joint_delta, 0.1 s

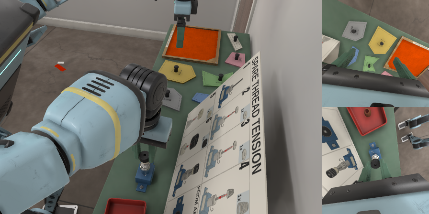R joints 143 29 -110 97 -71 80 166, 521 -130 94, 0 0 -100, -98 22 0, 25. L joints 145 39 -105 75 108 -96 34, 594 295 180, 0 0 -100, 0 100 0, 110. Torso joints 364. Camera 567 -493 602, -2 72 -69, 100 6 3

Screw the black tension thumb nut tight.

R494503507503494504438515
